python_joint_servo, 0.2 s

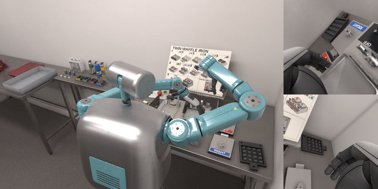R joints 128 60 -93 112 74 -105 85, 491 -338 293, 0 0 -100, 77 -64 0, 31, tips 15 24 124, 21 70 125, 4 70 125. L joints 92 -12 -83 58 95 -58 -28, 472 -209 112, 5 -2 -100, 6 100 -2, 96, tips 15 10 124, 24 -101 125, 6 -101 125. Torso joints 283. Base. Camera -520 -411 909, 74 41 -54, 43 -90 -9
right.servo_j([2.230, 1.039, -1.625, 1.957, 1.299, -1.832, 1.484])
right.gripper.move(0.031)
right.move_thumb(0.015, 0.024, 0.124)
right.move_index(0.021, 0.070, 0.125)
right.move_middle(0.004, 0.070, 0.125)
left.servo_j([1.611, -0.213, -1.455, 1.014, 1.657, -1.012, -0.493])
left.gripper.move(0.096)
left.move_thumb(0.015, 0.010, 0.124)
left.move_index(0.024, -0.101, 0.125)
left.move_middle(0.006, -0.101, 0.125)
torso.move(0.283)
base.move(0.000, 0.000, 0.000)

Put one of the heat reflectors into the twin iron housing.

right.servo_j([2.232, 1.039, -1.624, 1.958, 1.301, -1.834, 1.484])
right.gripper.move(0.032)
right.move_thumb(0.015, 0.023, 0.124)
left.servo_j([1.617, -0.210, -1.480, 1.016, 1.677, -0.993, -0.496])
left.gripper.move(0.081)
left.move_thumb(0.015, -0.007, 0.127)
left.move_index(0.023, -0.090, 0.127)
left.move_middle(0.006, -0.094, 0.126)
